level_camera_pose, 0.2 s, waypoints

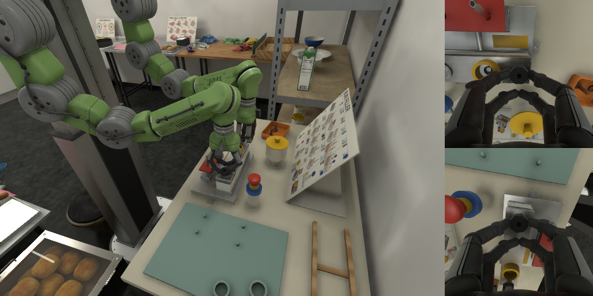R -12 511 544, -1 100 0, -98 -1 19, 24, tips 18 -20 146, 18 21 146, -18 7 142, -18 -7 142. L 70 511 704, 0 100 0, 36 0 93, 24, tips 19 20 146, 18 -20 147, -18 -7 142, -18 6 142. Camera 633, -3 62 79, 100 5 0
R497628386499600500402499519024t500500500i500500500m500500500r500500500 L518628426500600500536500593024t500500500i500500500m500500500r500500500

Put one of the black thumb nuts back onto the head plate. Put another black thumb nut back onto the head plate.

R497628386499600500402499522009t500511496i500484494m500498499r500502499 L517628426500600500539500592010t500487495i500518494m500503498r500497498
